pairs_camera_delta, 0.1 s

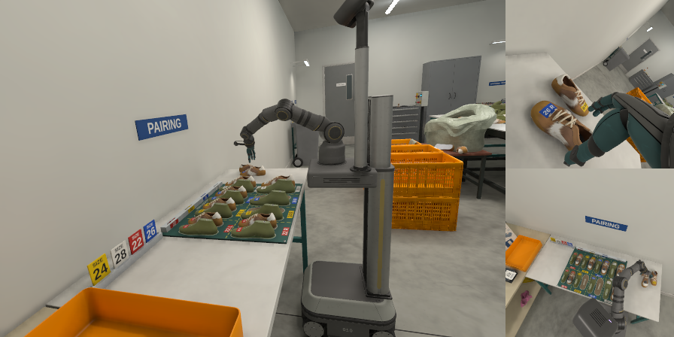R -9 -57 1669, 8 97 24, 24 -26 94, 73, tips 13 -4 105, 17 82 105, 3 82 105. Base. Camera 464, -9 -97 -24

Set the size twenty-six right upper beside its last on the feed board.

position x=+10 y=+20 z=+33 rotation rx=-0.1 ry=+0.1 rz=-0.6 grip=+1 thumb thumb_x=+0 thumb_y=+0 thumb_z=+0 index index_x=+0 index_y=+0 index_z=+0 middle middle_x=+0 middle_y=+0 middle_z=+0 | base forward=+0 left=+0 turn_left=+0.0
